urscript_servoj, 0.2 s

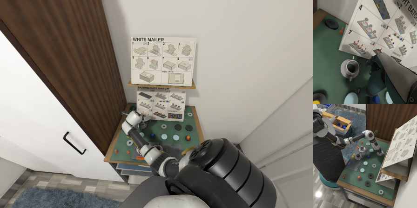R joints 19 1 78 -34 -83 69, 495 -333 76, 0 0 -100, 35 -94 0, 46, tips 15 5 124, 15 88 126, 6 43 74, -10 40 66, -21 39 60. Torso joints 444. Base. Head -43 42. Camera 53 -60 754, 54 -51 -67, -68 -73 0
servoj([0.3243, 0.0164, 1.3646, -0.5851, -1.4505, 1.2060])
rq_move(133)
set_thumb([0.015, 0.005, 0.124])
set_index([0.015, 0.088, 0.126])
set_middle([0.006, 0.043, 0.074])
set_ring([-0.010, 0.040, 0.066])
set_little([-0.021, 0.039, 0.060])
set_torso([0.444])
set_base([0.000, 0.000, 0.0000])
set_head([-0.7488, 0.7316])

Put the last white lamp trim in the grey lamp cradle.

servoj([0.4275, 0.0100, 1.2037, -0.6225, -1.5042, 1.3815])
rq_move(132)
set_middle([0.006, 0.043, 0.073])
set_base([0.000, 0.000, -0.0001])
